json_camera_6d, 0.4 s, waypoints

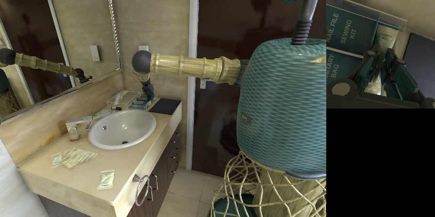R -105 -92 1526, 17 62 76, 95 10 -29, 14. Base. Camera 634, -4 -89 -45
{"arm": {"position": [-0.105, -0.092, 1.526], "rotation": [0.259, -0.774, 0.577, 0.952, 0.102, -0.290], "gripper": 0.014}, "base": [0.000, 0.000, 0.000]}

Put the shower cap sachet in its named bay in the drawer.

{"arm": {"position": [-0.104, -0.102, 1.521], "rotation": [0.266, -0.776, 0.572, 0.949, 0.106, -0.298], "gripper": 0.013}, "base": [0.000, 0.000, 0.000]}
